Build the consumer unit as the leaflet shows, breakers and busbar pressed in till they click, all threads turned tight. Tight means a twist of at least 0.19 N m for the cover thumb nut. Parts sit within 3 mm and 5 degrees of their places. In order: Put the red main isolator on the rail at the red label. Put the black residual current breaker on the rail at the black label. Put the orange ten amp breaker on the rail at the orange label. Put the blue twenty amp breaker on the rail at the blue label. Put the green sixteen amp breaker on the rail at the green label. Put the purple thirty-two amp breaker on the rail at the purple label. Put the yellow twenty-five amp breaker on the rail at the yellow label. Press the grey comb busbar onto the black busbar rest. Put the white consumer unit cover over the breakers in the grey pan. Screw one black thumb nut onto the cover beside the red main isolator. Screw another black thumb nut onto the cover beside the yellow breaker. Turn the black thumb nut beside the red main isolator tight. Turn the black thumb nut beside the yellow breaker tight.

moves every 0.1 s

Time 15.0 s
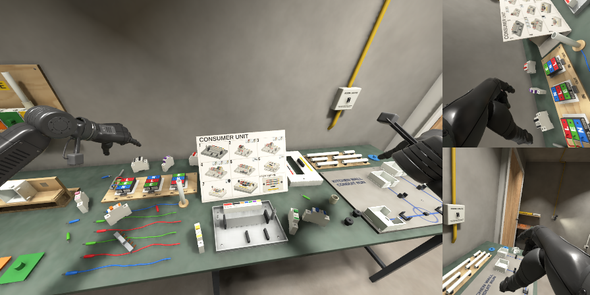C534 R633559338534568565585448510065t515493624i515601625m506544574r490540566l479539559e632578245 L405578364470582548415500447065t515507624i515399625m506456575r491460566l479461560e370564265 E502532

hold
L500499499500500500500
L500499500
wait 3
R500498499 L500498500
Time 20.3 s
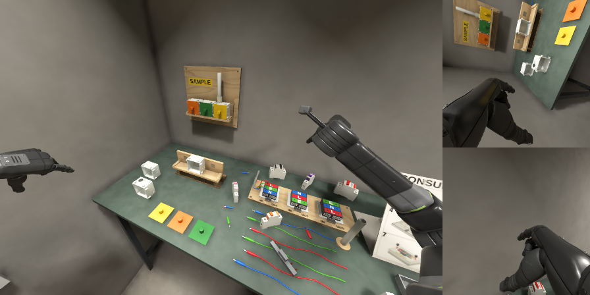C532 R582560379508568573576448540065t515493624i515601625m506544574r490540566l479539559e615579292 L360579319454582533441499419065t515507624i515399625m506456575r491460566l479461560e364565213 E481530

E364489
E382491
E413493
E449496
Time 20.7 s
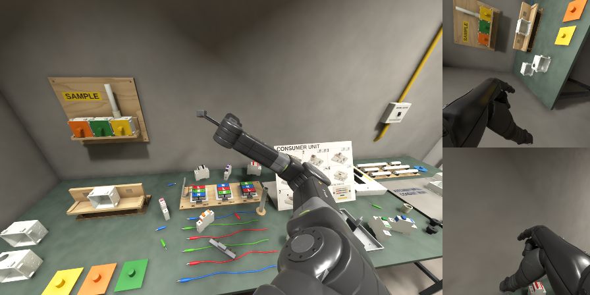C529 R501561400474568568548448571065t515493624i515601625m506544574r490540566l479539559e570580338 L332580244444582508485499401065t515507624i515399625m506456575r491460566l479461560e384566152 E453528

hold
hold
hold
hold
hold
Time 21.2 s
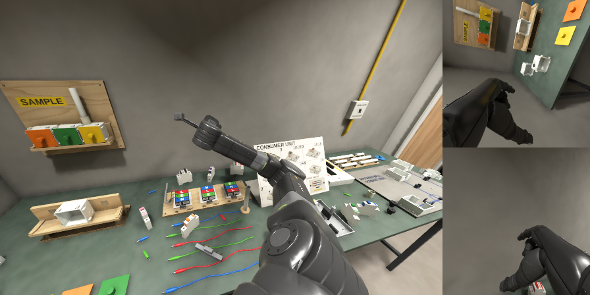C529 R479561399465568564539448576065t515493624i515601625m506544574r490540566l479539559e555580346 L331581223443582501497499400065t515507624i515399625m506456575r491460566l479461560e394566138 E446528

hold
R507505512498505500500
R516511525495510500500
R525518537493515502500
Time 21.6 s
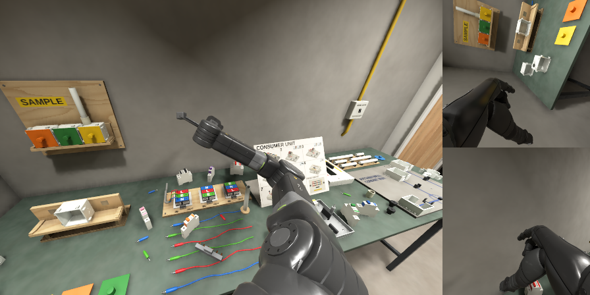C529 R483564405471571564546451575065t515493624i515601625m506544574r490540566l479539559e555581346 L331581223443582501497500400065t515507624i515399625m506456575r491460566l479461560e394566138 E446528

R531522541492519503500
R533525539492521505500e493505501
R533525535493523506500e491505501
R532524529494522507500
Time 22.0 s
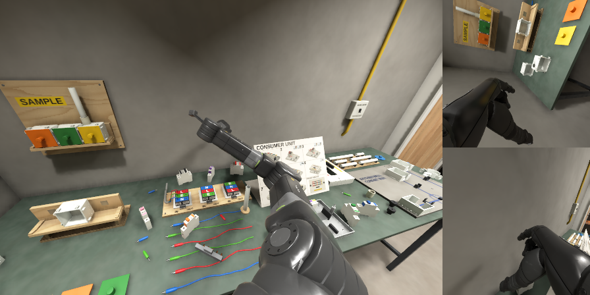C529 R496574420483576563568463563065t515493624i515601625m506544574r490540566l479539559e552583346 L331581223443582501497500400065t515507624i515399625m506456575r491460566l479461560e394566138 E446528

R530524525495522508500
R530525521496522509500
R529527518496522510500
R529528515496522511500
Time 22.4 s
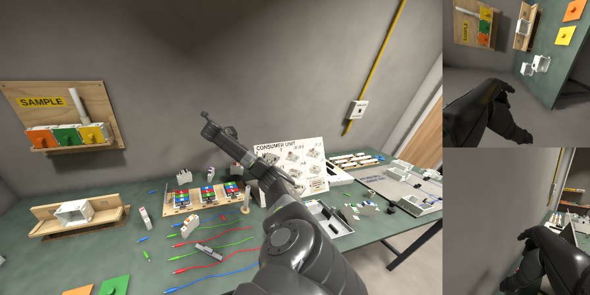C529 R508585428492578562588476542065t515493624i515601625m506544574r490540566l479539559e548587346 L331581223443582501497499400065t515507624i515399625m506456575r491460566l479461560e394566138 E446528

R529531513496521510500
R529536511497522510500
R529541509497522510500e493510498
R525548506497521510500
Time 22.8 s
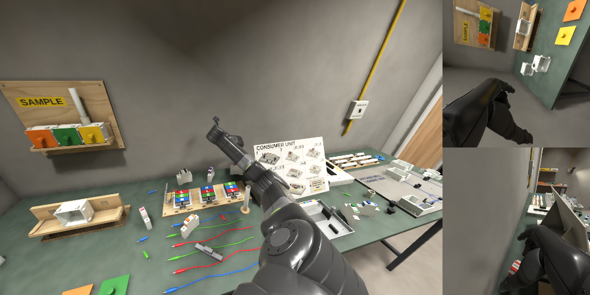C529 R518598432498580560598489518065t515493624i515601625m506544574r490540566l479539559e544591345 L331581223443582501497499400065t515507624i515399625m506456575r491460566l479461560e394566138 E446528

R521552503498519509500
R513547500498516506500
R507535499499511504500
R502517499500506502500
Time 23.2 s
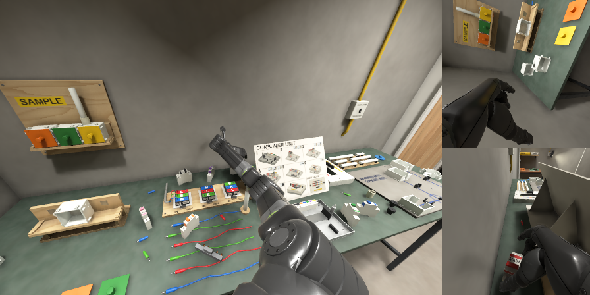C529 R524617433503582557600500496065t515493624i515601625m506544574r490540566l479539559e540596343 L331580223443582501497499400065t515507624i515399625m506456575r491460566l479461560e394566137 E446528

R500506499
hold
hold
hold
R502509500t500507501i500492501
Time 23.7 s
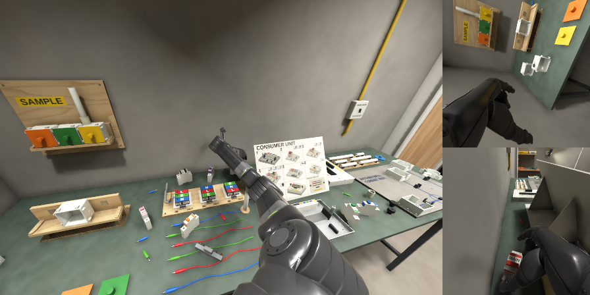C529 R524618433503582558600500495065t515493624i515601625m506544574r490540566l479539559e540597343 L331580223443582501497499400065t515507624i515399625m506456575r491460566l479461560e394566138 E446528

R504520500t500513501i500486501
R504527500t500513500i500487500
R503523500t500510500i500489500
R502517500t500510500i500489500
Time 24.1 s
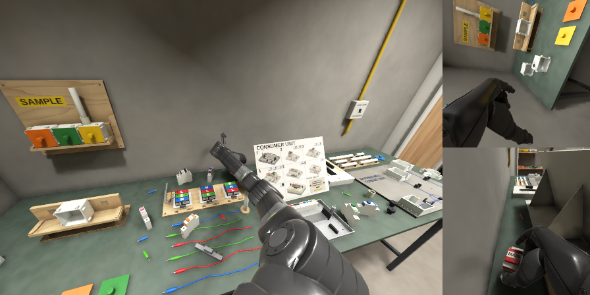C529 R525626433503582557600500495045t515506625i515587625m506544574r490540566l479539559e540600341 L331580223443582501497499400065t515507624i515399625m506456575r491460566l479461560e394566138 E446528

R501510499t500511500i500488500
R500504499t500509500i500489500
R500503499499500500500t500509500i500495500
Rt500498500
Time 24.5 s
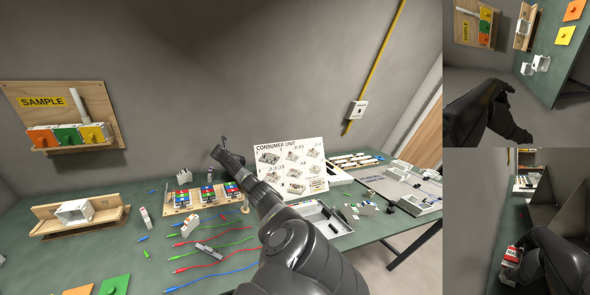C529 R526629434503582558600500495027t516517625i515574626m506544574r490540566l479539559e540601342 L331581223443582501497500400065t515507624i515399625m506456575r491460566l479461560e394566138 E446528

R500501501t500504499i500493499m500500499r500501499l500500499
R500498500t500510498i501487497m500500497r500500497l500500497
R500493500t500514497i501485496
R499479500500498500500m500500497r500500497l501500497e506491504
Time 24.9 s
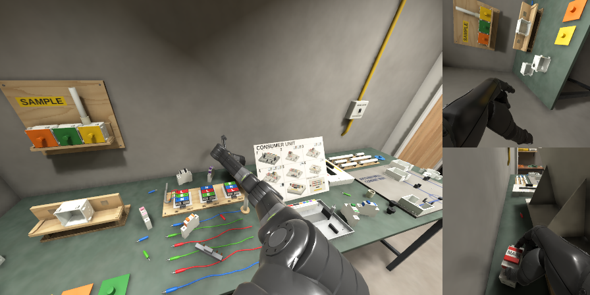C529 R526629433503582557600500495026t515517624i515572625m506544572r490540564l479539557e540600341 L331581223443582501497500400065t515507624i515399625m506456575r491460566l479461560e394566138 E446528

R498462499500495500500t502518497i502484497m500500497r500500497
R491445495500489500500m500500497r500500497l501501498
R483437490500483500500m500500497r500500497l500500498
R474434485500479500500
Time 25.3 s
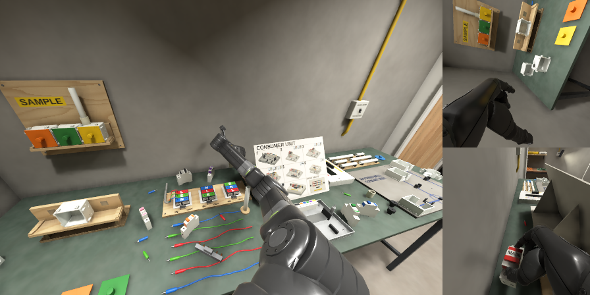C529 R522611432496582557600500508026t515517624i515572626m506544568r491540560l479540554e544595343 L331581223443582501497499400065t515507624i515399625m506456575r491460566l479461560e394566137 E446528

R468437481500478500500t502516497i502483496m500500497r499501498l500500498e511483505
R464442478500476501500e508483506
R464446476500476501500m500500497r500501498e504484506
R464450473500475500500l500501499
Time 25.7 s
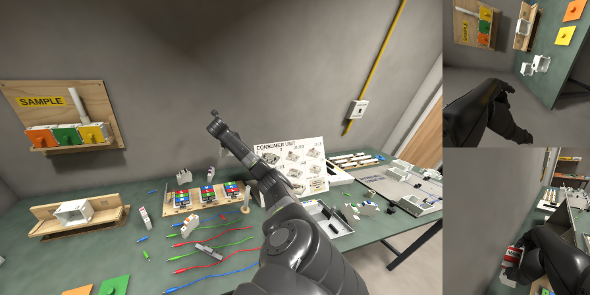C529 R508588424478582553592500538026t515517624i515572626m506544565r490541558l479540552e547589345 L331581223443582501497499400065t515507624i515399625m506456575r491460566l479461560e394566137 E446528

R465453472500475500500
R466458472500474501500m500501499r499501499l500501499
R468461472500475501500
R469464472500475501500
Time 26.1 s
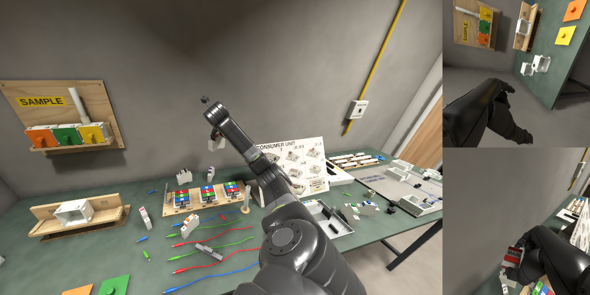C529 R494572413462582542574500567026t515517624i515572626m506545563r490541556l478541551e546584347 L331581223443582501497499400065t515507624i515399625m506456575r491460566l479461560e394566138 E446528

R470466471500475500500r500502499l500501500e493489505
R471468471500475500500
R472469471500474500500e496486505
R472471470500474501500e504481504
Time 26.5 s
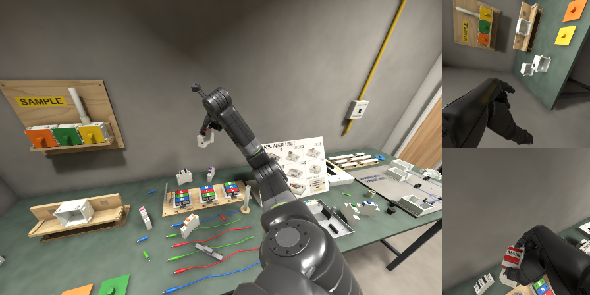C529 R481559401450582527547500588026t515517624i515572626m506545563r490543556l478542551e542580349 L331581223443582501497499400065t515507624i515399625m506456575r491460566l479461560e394566138 E446528

R474473470500475501500e511474504
R474474469500475501500e509476503
R474476468500475501500e503479503
R474476467500474501500e494485503
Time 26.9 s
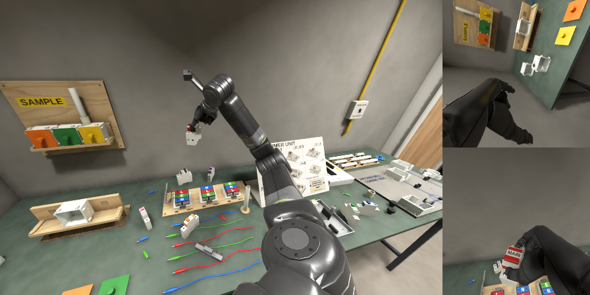C529 R471550388443582509515500599026t515517624i515572626m506545563r490543556l478542551e545571351 L331581223443582501497499400065t515507624i515399625m506456575r491460566l479461560e394566138 E446528

R474479466499474500500e489487504
R473480465499474500500e487488504
R473482463499475501500e483491504
R473483461500475501500e479493503
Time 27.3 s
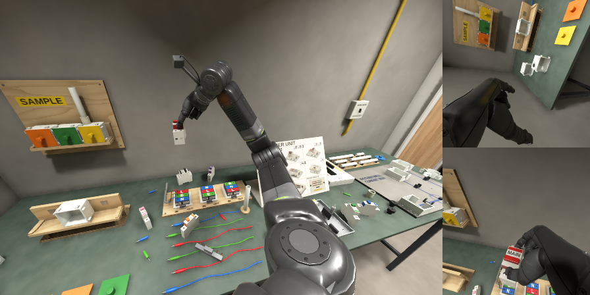C529 R460542374444582489481500598026t515517624i515572626m506545563r490543556l478542551e540566352 L331580223443582501497499400065t515507624i515399625m506456575r491460566l479461560e394566138 E446528

R472486458500475501500e481491502
R472489456500475501500e481493502
R472494454500475500500e477497501
R472501451500475500500e474503501
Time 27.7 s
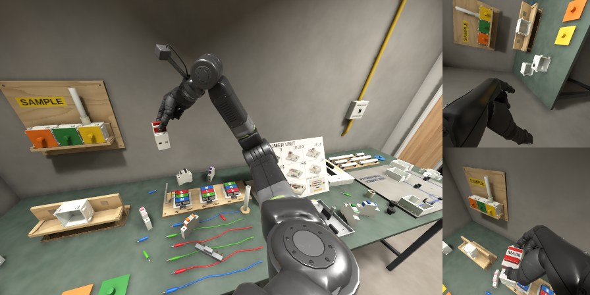C529 R449539356451582471449500586026t515517624i515572626m506545563r490543556l478542551e531564353 L331581223443582501497499400065t515507624i515399625m506456575r491460566l479461560e394566138 E446528

R472506449499475501500
R473522448499475500500
R476532450500475500500
R480546457500475500500
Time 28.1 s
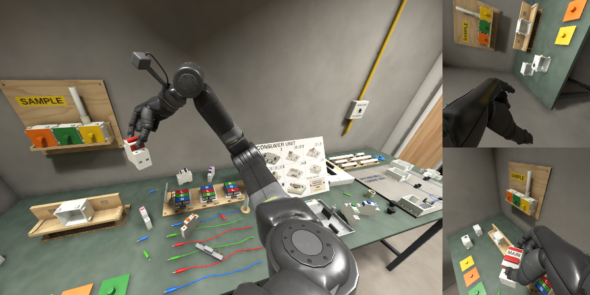C529 R440544338462582457426500567026t515517624i515572626m506545563r490543556l478542551e523569352 L331580223443582501497500400065t515507624i515399625m506456575r491460566l479461560e394566138 E446528

R485556465499476501500
R491562477499478501500
R495562485500480500500
R498552493500484500500
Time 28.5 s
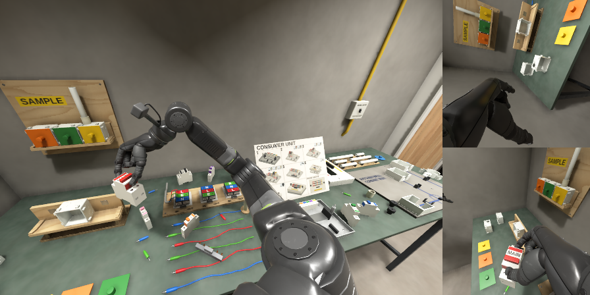C529 R435569325478582447407500538026t515517624i515572626m506545563r490543556l478542551e525584349 L331580223443582501497500400065t515507624i515399625m506456575r491460566l479461560e394566138 E446528

R499539497500488500500
R500519499
R501507499
hold
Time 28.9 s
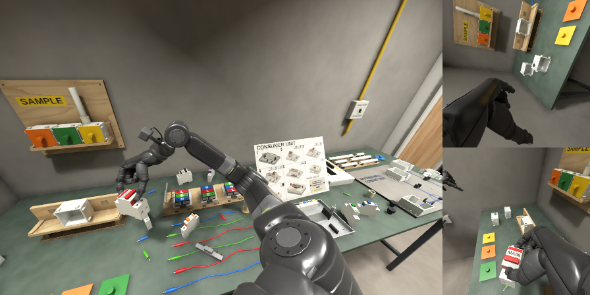C529 R434580324484582445404500528026t515517624i515572626m506545563r490543556l478542551e527590347 L331580223443582501497499400065t515507624i515399625m506456575r491460566l479461560e394566138 E446528

R502498500500500500500
hold
hold
B500499497
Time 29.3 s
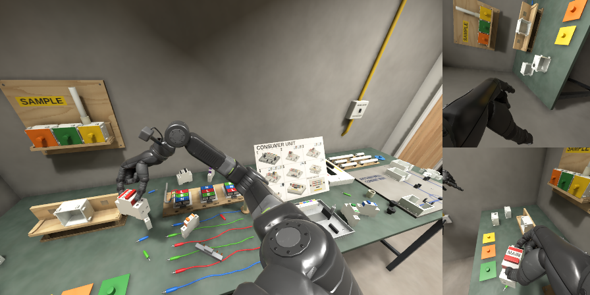C529 R434580324484582445404500527026t515517624i515572626m506545563r490543556l478542551e527590347 L331580223443582501497500400065t515507624i515399625m506456575r491460566l479461560e394566138 E446528

B498496487
B496491472
B493486457
B491482444
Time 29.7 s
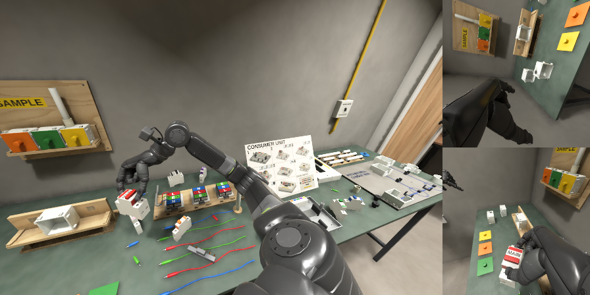C529 R435580324485582445404500527026t515517624i515572626m506545563r490543556l478542551e532590348 L331581223443582502497500400065t515507624i515399625m506456575r491460566l479461560e395566141 E446528

B490479435
B489478429
B488476425
B487477425
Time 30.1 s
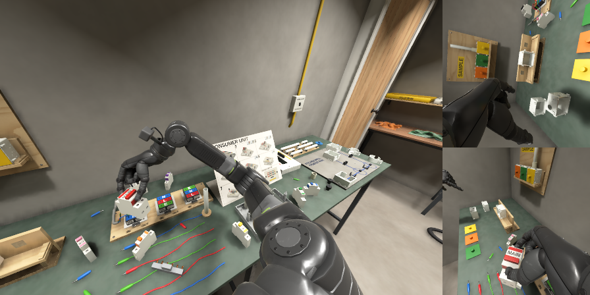C529 R434580324484582444404500528026t515517624i515572626m506545563r490543556l478542551e532589347 L331580223443582501497499400065t515507624i515399625m506456575r491460566l479461560e393566141 E446528

R501498499 B488477428
B489480434
B491482444
B493486456
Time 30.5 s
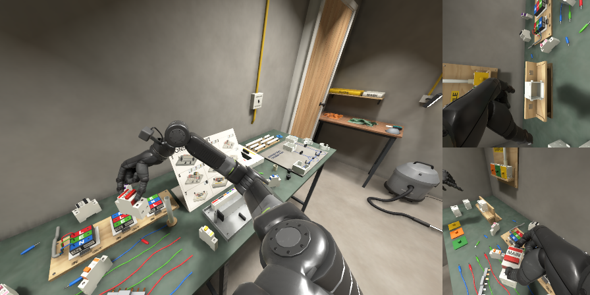C529 R434580324484582444404500528026t515517624i515572626m506545563r490543556l478542551e527589347 L331580223443582501497499400065t515507624i515399625m506456575r491460566l479461560e394566137 E446528

B496491470
B498496485
B500497491
B501494485
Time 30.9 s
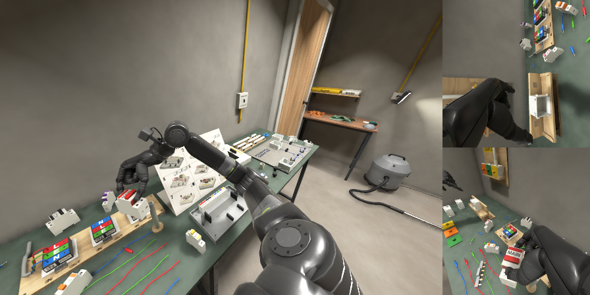C529 R434580324484582445404500528026t515517624i515572626m506545563r490543556l478542551e527590347 L331580223443582501497499400065t515507624i515399625m506456575r491460566l479461560e394566138 E446528

B501489469
B501483455
B501478443
B501475433
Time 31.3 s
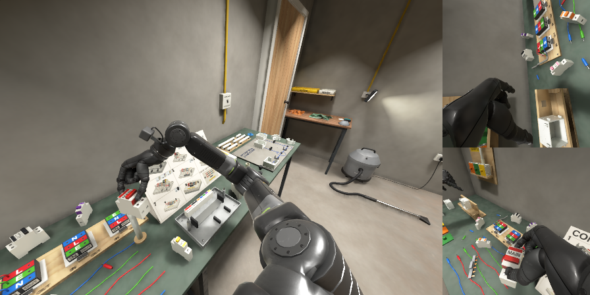C529 R435580324484582445404500528026t515517624i515572626m506545563r490543556l478542551e528590348 L331581223443582501497500400065t515507624i515399625m506456575r491460566l479461560e395566139 E446528

B501473427
B501473425
B501474427
B501475431
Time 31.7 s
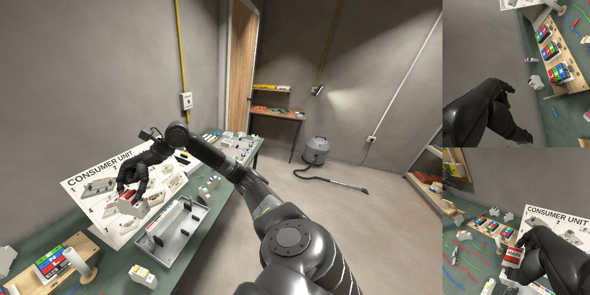C529 R434580324484582444404500528026t515517624i515572626m506545563r490543556l478542551e527589347 L331580223443582501497499400065t515507624i515399625m506456575r491460566l479461560e394566137 E446528

B501477438
B501481448
B501486461
B501491476
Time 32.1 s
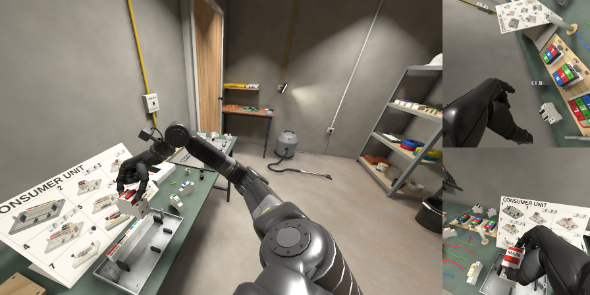C529 R434580324484582444404500528026t515517624i515572626m506545563r490543556l478542551e527589346 L331580223443582501497499400065t515507624i515399625m506456575r491460566l479461560e394566137 E446528

B500497490
hold
hold
hold
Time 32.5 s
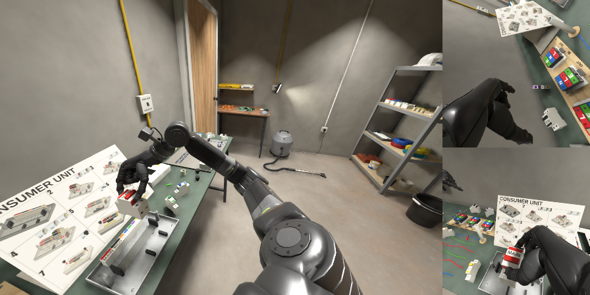C529 R434580324484582445404500527026t515517624i515572626m506545563r490543556l478542551e527590347 L331581223443582501497499400065t515507624i515399625m506456575r491460566l479461560e394566138 E446528

hold
hold
hold
hold
